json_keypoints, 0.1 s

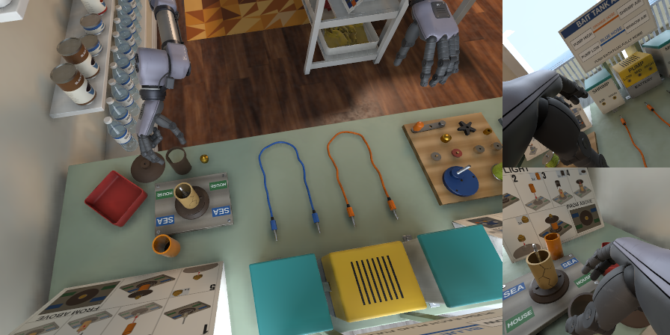R 392 -352 117, 49 35 -80, 58 -81 0, 66, tips 15 6 125, 24 87 126, 5 87 126, -11 40 66, -27 38 59. L 395 265 267, 38 -9 -92, -92 -2 -38, 96, tips 15 12 123, 26 -105 124, 5 -106 125, -16 -106 122, -40 -102 103. Base. Camera 779 -176 740, -42 5 -91, 19 98 -4
{"right": {"points": [333.1, -394.2, 213.1, 367.0, -316.9, 117.5, 416.8, -386.6, 117.3], "thumb": [14.5, 6.4, 124.7], "index": [24.1, 87.1, 125.8], "middle": [5.0, 87.0, 125.8], "ring": [-11.3, 39.9, 66.0], "little": [-27.1, 37.9, 59.3]}, "left": {"points": [348.7, 276.3, 377.3, 341.0, 264.0, 244.8, 448.2, 265.9, 289.3], "thumb": [15.0, 12.0, 123.1], "index": [25.9, -105.4, 124.4], "middle": [5.0, -106.2, 125.3], "ring": [-16.1, -106.3, 121.7], "little": [-39.7, -102.0, 103.2]}, "base": [0.0, 0.0, 0.000]}

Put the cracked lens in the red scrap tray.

{"right": {"points": [369.9, -399.8, 238.3, 400.4, -319.9, 143.8, 454.7, -386.5, 144.0], "thumb": [14.6, 6.1, 124.7], "index": [24.0, 87.4, 125.8], "middle": [5.0, 86.7, 125.8], "ring": [-11.4, 39.9, 65.8], "little": [-27.2, 37.8, 59.4]}, "left": {"points": [348.6, 276.3, 377.1, 341.0, 264.1, 244.6, 448.1, 266.0, 289.1]}}
